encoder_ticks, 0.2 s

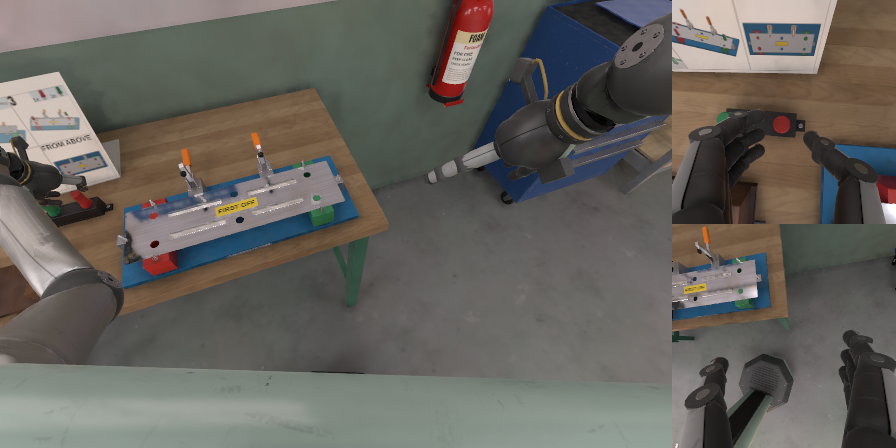R joints 121 65 -94 138 -77 9 -121, 453 -206 365, 37 23 -90, 34 -93 -10, 126, tips 0 -75 145, 23 74 147, 0 74 147, -23 74 147. L joints 33 23 46 67 -14 -80 74, 587 707 114, 41 21 -89, 38 -93 -4, 44, tips 0 32 145, 23 -30 146, 0 -30 146, -23 -30 146. Torso joints 811. Base. Camera 124 3 705, 54 2 -84, 3 -100 0
3426,2782,983,3621,1171,2154,671,126,0,-75,145,23,74,147,0,74,147,-23,74,147,2419,2314,2573,2807,1893,1140,2885,44,0,32,145,23,-30,146,0,-30,146,-23,-30,146,811,0,0,2048

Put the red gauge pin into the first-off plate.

3426,2782,983,3621,1171,2154,671,126,0,-75,145,23,74,147,0,74,147,-23,74,147,2419,2319,2568,2782,1898,1162,2884,33,0,25,145,23,-23,146,0,-23,146,-23,-23,146,811,0,0,2048
